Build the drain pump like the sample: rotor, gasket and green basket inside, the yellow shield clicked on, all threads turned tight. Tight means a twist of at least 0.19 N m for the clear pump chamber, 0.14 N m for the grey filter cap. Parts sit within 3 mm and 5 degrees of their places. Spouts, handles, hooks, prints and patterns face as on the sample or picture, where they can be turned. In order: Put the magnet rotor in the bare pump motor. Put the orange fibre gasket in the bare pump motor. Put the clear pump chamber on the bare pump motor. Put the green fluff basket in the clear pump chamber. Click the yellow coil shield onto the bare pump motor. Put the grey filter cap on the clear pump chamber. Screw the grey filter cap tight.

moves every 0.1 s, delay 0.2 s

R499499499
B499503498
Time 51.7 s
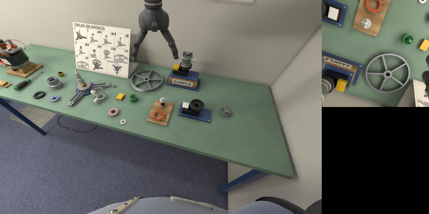C550 R496579390500600500400500500152t500408677i515590678m485590678e593469342

B496510493
B493520487
B490530480
B487539474
B485547468
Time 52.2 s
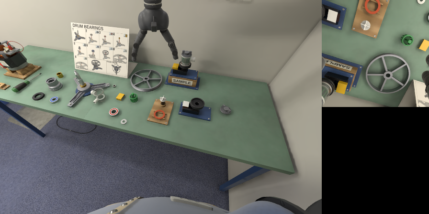C550 R495579389500600500400500500152t500408677i515590678m485590678e591469342

B483553464
B482558461
B481561459
B480563458
B479564457
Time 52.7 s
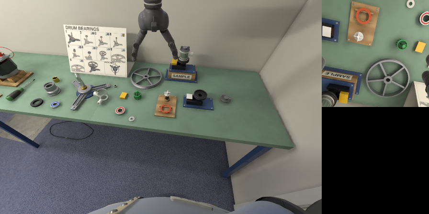C550 R496579390500600500400500500152t500408677i515590678m485590678e592469343

B480563458
B481559461
B483554464
B485547468
B487539474
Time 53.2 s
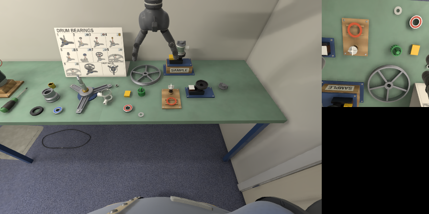C550 R496579390500600500400500500152t500408677i515590678m485590678e593469343

B489531480
B493521486
B497510493
hold
hold
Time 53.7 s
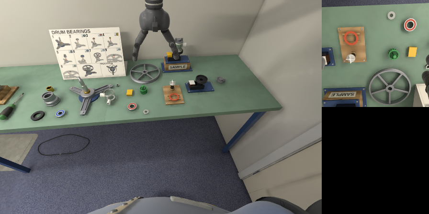C550 R497579390501600500400501500152t500408677i515590678m485590678e594469343

hold
hold
hold
hold
hold
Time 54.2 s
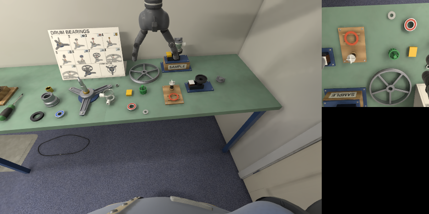C550 R496579390500600500400500500152t500408677i515590678m485590678e593469342

Rt500501500i500499500m500499500
R501501500500497500500t500509500i500491500m500491500
R503504502500494500500t500512500i500488500m500488500
R506507505500491500500t500511499i500489499m500489499
R508509507500489500500t500508499i500490499m500490499
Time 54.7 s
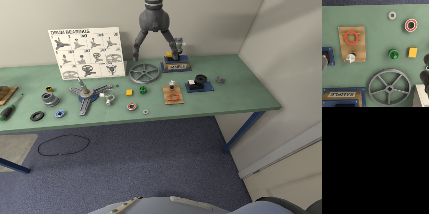C550 R497580390500600500400500496142t500417677i515581679m485581679e593470343

R511512509500487500500t500506500i500489500m500489500
R513515511500487500500t500506500i500488500m500488500
R514516512500487500500t500506500i500488500m500488500
R514516512501487500500t500507500i500488500m500488500e507507503
R514517511501488500500t500508500i500488500m500488500e506507503
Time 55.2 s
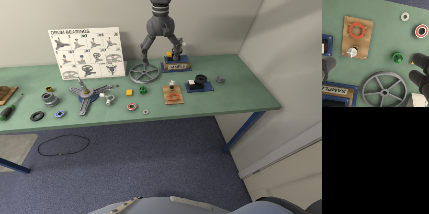C550 R504588396500600499404500472112t500429677i515563678m485563678e596473344

R513517510501488500500t500509500i500488500m500488500e506509504
R514518511500487500500t500509500i500488500m500488500e506510504
R513518511500487500500t500509500i500488500m500488500e505509504
R513518511501487500500t500510500i500488500m500488500
R512518510501487500500t500510500i500488500m500488500
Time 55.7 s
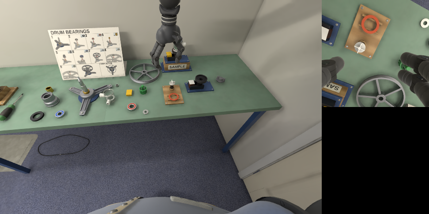C550 R512598403500600499413500450081t500442677i515545678m485545678e599477345

R511519509501488500500t500511500i500488500m500488500
R511519509501488500500t500512500i500488500m500488500
R509517507500487500500t500512500i500495500m500495500
R506514505500488500500t500512500i500495500m500495500
R503511502501490500500t500512500i500496500m500496500
